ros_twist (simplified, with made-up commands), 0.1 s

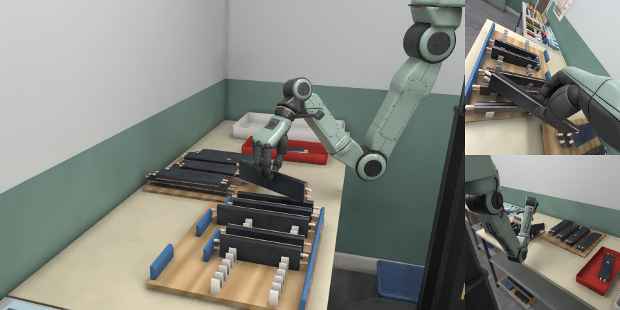R 513 202 967, 0 -1 -100, 60 80 -1, 11, tips 20 41 148, 31 70 149, 9 70 150, -13 52 67. Base. Camera 416 1432 1443, 16 -93 -33, -98 -18 2

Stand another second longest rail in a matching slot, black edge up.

twist: {linear: {x: 0.028, y: 0.279, z: 0.006}, angular: {x: 0.00, y: -0.04, z: 0.75}}
gripper: {position: 0.000}
thumb: {thumb_x: 0.000, thumb_y: 0.000, thumb_z: 0.000}
index: {index_x: 0.000, index_y: 0.000, index_z: 0.000}
middle: {middle_x: 0.000, middle_y: 0.000, middle_z: 0.000}
ring: {ring_x: 0.000, ring_y: 0.000, ring_z: 0.000}
cmd_vel: {linear: {x: 0.000, y: 0.000}, angular: {z: 0.00}}
